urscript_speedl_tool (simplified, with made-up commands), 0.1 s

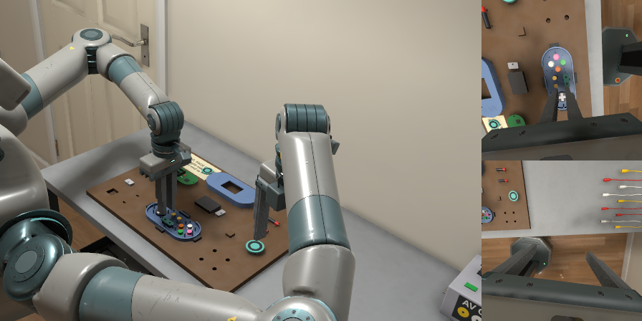R 120 667 745, 0 100 0, 59 0 -81, 128. L -135 890 1156, 0 100 0, -69 0 -73, 17. Base. Camera 945, 3 54 84, 100 -6 0

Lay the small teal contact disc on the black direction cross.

right: speedl(in_tool([0.000, 0.000, 0.000, 0.00, 0.00, 0.00]), a=5)
right: rq_move(0)
left: speedl(in_tool([-0.088, -0.231, -0.001, 0.00, 0.00, 0.00]), a=5)
left: rq_move(221)
set_base([0.000, 0.000, 0.00])
